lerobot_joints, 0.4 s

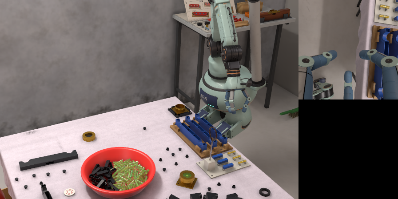R joints -56 10 116 -13 21 95, 277 436 102, 17 41 -90, 86 -51 -7, 52, tips 0 -34 147, 29 17 147, -29 17 146. Torso joints 85. Base. Camera 1569 1575 1068, -51 -71 -48, -82 58 1
{"j1.pos": -56.0, "j2.pos": 10.2, "j3.pos": 116.4, "j4.pos": -12.8, "j5.pos": 21.0, "j6.pos": 95.5, "grip.pos": 36, "thumb_x.pos": 0.0, "thumb_y.pos": -34.0, "thumb_z.pos": 146.8, "index_x.pos": 29.4, "index_y.pos": 17.1, "index_z.pos": 146.7, "middle_x.pos": -28.9, "middle_y.pos": 16.7, "middle_z.pos": 146.2, "t1.pos": 84.6, "forward.pos": 0.0, "left.pos": 0.0, "turn_left.pos": 0.0}

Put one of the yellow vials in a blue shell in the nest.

{"j1.pos": -56.0, "j2.pos": 10.3, "j3.pos": 116.3, "j4.pos": -12.7, "j5.pos": 21.0, "j6.pos": 95.4, "grip.pos": 37, "thumb_x.pos": 0.0, "thumb_y.pos": -34.1, "thumb_z.pos": 146.6, "index_x.pos": 29.8, "index_y.pos": 17.0, "index_z.pos": 146.6, "middle_x.pos": -29.1, "middle_y.pos": 16.9, "middle_z.pos": 146.3, "t1.pos": 84.6, "forward.pos": 20.2, "left.pos": 65.5, "turn_left.pos": -2.1}
